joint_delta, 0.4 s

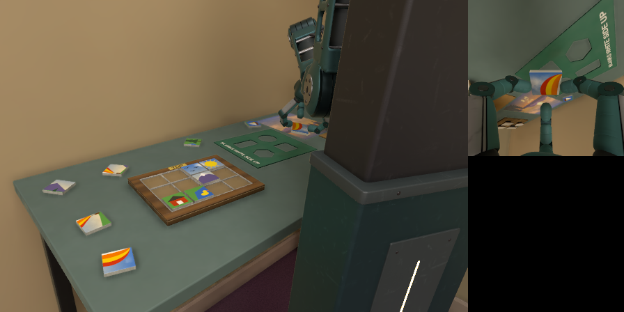R joints 17 -11 123 -27 -111 -59, 344 -112 88, 42 -1 -91, 72 61 33, 41, tips 0 -34 139, 29 17 138, -17 10 131. Torso joints 811. Base. Camera -409 350 376, 85 -31 -42, -33 -94 4

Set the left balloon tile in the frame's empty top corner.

R409466483592493805485t500511494i487493493m500500500 B500500500
